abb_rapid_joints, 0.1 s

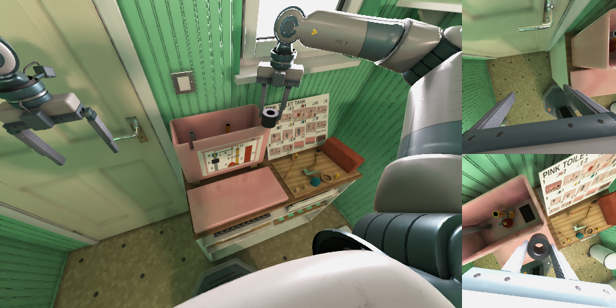R joints 113 57 -98 110 -75 96 -93, 541 -332 1141, -1 0 -100, -56 -83 0, 56. L joints 105 49 -89 110 -77 98 -118, 554 262 1135, 0 0 -100, 0 -100 0, 128. Torso joints 747. Base. Head -20 48. Camera 130 -28 1470, 63 -23 -75, -34 -94 0
T_ROB_R: MoveAbsJ [112.9,56.8,-98.4,110.3,-74.5,96.0,-92.7], vmax, fine, tool0;
T_ROB_R: g_MoveTo 56.2;
T_ROB_L: MoveAbsJ [104.9,49.0,-89.1,110.0,-76.6,98.0,-117.9], vmax, fine, tool0;
T_ROB_L: g_MoveTo 128.0;
Set_torso [746.5];
Set_base [0.0,0.0,0.0];
Set_head [-19.9,48.0];

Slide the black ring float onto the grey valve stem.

T_ROB_R: MoveAbsJ [110.4,47.1,-97.7,105.7,-75.0,92.8,-91.0], vmax, fine, tool0;
T_ROB_R: g_MoveTo 46.5;
T_ROB_L: MoveAbsJ [104.9,49.0,-89.1,110.1,-76.6,98.0,-117.9], vmax, fine, tool0;
Set_base [0.0,-0.1,0.0];
